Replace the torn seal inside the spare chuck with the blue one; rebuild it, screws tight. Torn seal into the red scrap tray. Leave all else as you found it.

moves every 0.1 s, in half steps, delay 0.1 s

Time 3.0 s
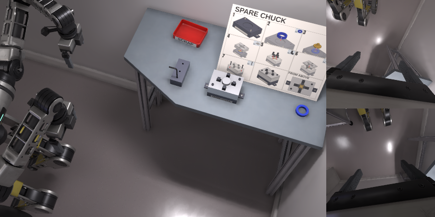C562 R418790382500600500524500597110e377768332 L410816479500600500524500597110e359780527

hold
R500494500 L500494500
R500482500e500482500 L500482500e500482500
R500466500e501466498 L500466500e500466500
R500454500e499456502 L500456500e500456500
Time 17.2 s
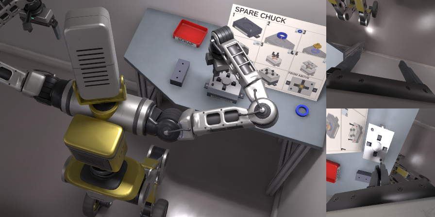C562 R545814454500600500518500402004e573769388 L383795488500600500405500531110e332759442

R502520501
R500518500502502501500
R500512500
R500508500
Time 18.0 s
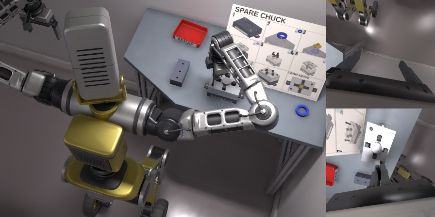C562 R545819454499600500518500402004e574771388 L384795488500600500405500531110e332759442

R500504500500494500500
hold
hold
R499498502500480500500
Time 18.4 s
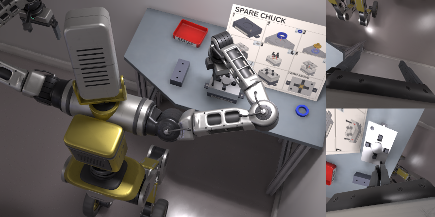C562 R545820454499600500521500402004e574772388 L383795488500600500405500531110e332759442

R499498502500454500500
R498500504500424500500
R497500505500398500500e498496508
R495500504500386500500
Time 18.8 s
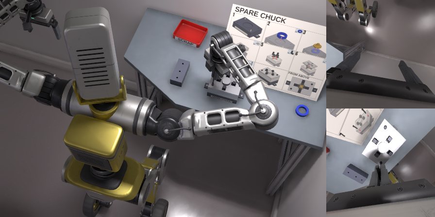C562 R545820454499600500569500428004e574772389 L384795488500600500405500531110e332759442

R494500503500384500500
R495500502500384500500e501498503
R493500501500384500500
R494500499500384500500
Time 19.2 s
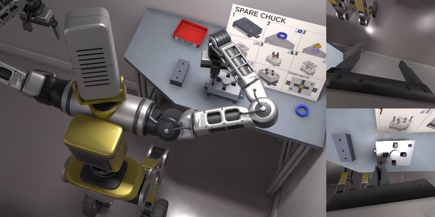C562 R543820455500600500600500508004e574772390 L383795488500600500405500531110e332759442

R495500497500384500500
R496500495500386500500e501504498
R496500495500384500500
R498498495499384502500
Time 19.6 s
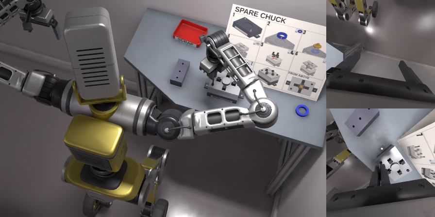C562 R542820454501600500556499583004e574773390 L383795488500600500405500531110e332759442

R498498495499384502500
R499500493500384500500e500504496
R501500494501384498500
R503498495500384500500
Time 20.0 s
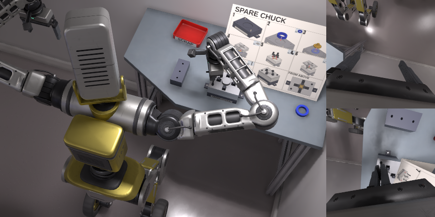C562 R542820453500600501471500596004e575775389 L383795488500600500405500531110e332759442

R505498496498384499500
R505498496500384500500e500502496
R506500497500384500500
R505500498501384498500
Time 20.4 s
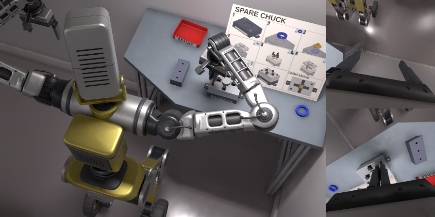C562 R543820452500600500412500548004e575776388 L383795488500600500405500531110e332759442

R507500499501390498500
R506500501500414500500
R504498500500444500500e499496497
R502498501501482498500
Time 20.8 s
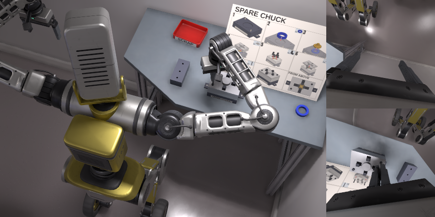C562 R544820452499600500403499477004e576778388 L383795488500600500405500531110e332759442

R500494500501510498500
R500492500500516500500
R500492500500510500500
hold
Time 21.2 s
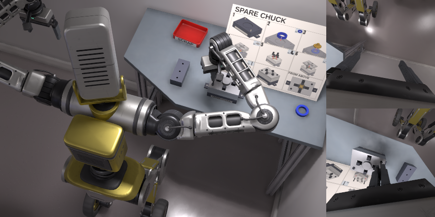C562 R544818452500600501402500481004e575777388 L384795488500600500405500531110e332759442

hold
hold
R498498499500520500500
R496498500500544500500
R495500502500576500500
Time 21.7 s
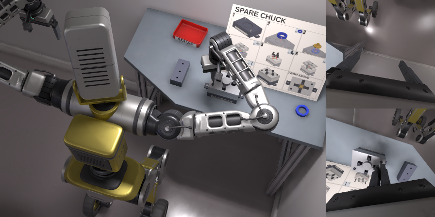C562 R544818452500600501400500492004e575777388 L384795488500600500405500531110e332759442

R495500502500602500500
R495500502500612500500e498488499
R495500502500616500500
R495500504500616500500
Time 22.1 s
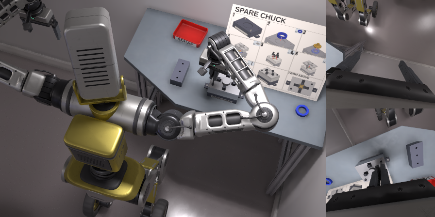C562 R543818452500600500416500554004e575776389 L384795488500600500405500531110e332759442

R497502505500616500500
R497500505500616500500e498490504
R499498506502616501500
R501500507502616501500
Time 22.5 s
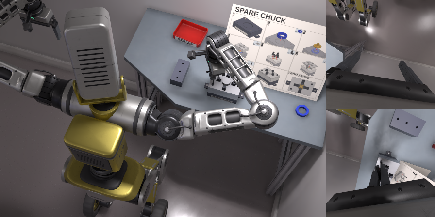C562 R542818453501600500501500600004e575773390 L383795488500600500405500531110e332759442

R503500506500616500500e497492505
R503500506500616500500
R503500504500616500500e497490501
R505500503500616500500
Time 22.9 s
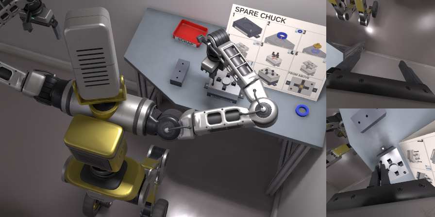C562 R543818455500600500578500562004e574772390 L383795488500600500405500531110e332759442

R505498503501614498500
R506500501500616500500e497494496
R507500499500616500500
R506500497500616500500
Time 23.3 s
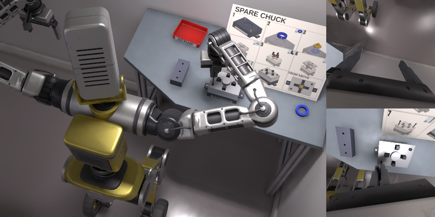C562 R544818455500600500599500489004e574771390 L384795488500600500405500531110e332759442

R506500497500616500500e499496493
R505500496500616500500
R503500495498616499500
R501500494498616499500
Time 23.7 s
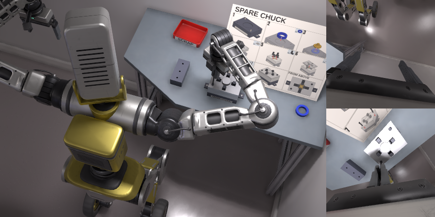C562 R545818454500600500554500416004e574771388 L383795488500600500405500531110e332759442

R501500494500610500500
R501502494500586500500
R500502496500558500500
R500504500500528500500
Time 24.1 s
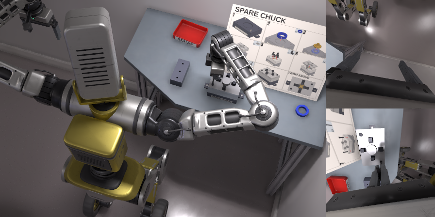C562 R545818453500600500473500404004e574772387 L384795488500600500405500531110e332759442

R500506500
R500506500500496500500
R500506500500492500500
hold
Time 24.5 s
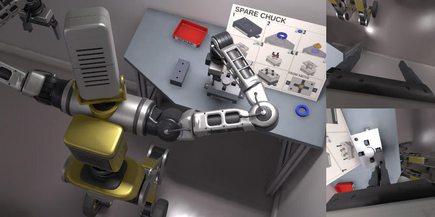C562 R545819453500600500467500405004e574772387 L384795488500600500405500531110e332759442

hold
hold
R499500502500476500500
R501500503500446500500
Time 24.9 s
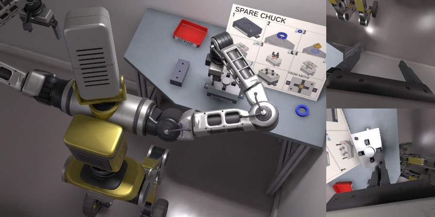C562 R545820453500600500477500403004e574772387 L383795488500600500405500531110e332759442

R500500504500418500500
R499500506500396500500
R497498505500386500500e499496506
R497498505500384500500
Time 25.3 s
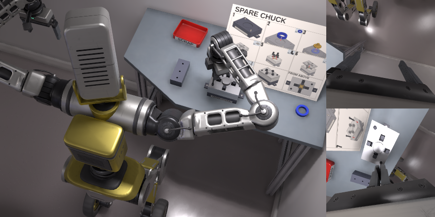C562 R545820454500600500539500408004e574773388 L384795488500600500405500531110e332759442

R495498504500384500500
R494500503500384500500
R495500502500384500500e500500504
R493500501499386502500
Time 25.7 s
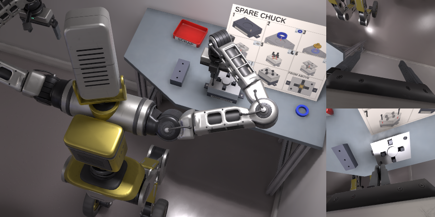C562 R544820455501600500596499472004e575773390 L384795488500600500405500531110e332759442

R494500499499386502500
R495498497500384500500e500502500
R495498497500384500500
R496498495500384500500
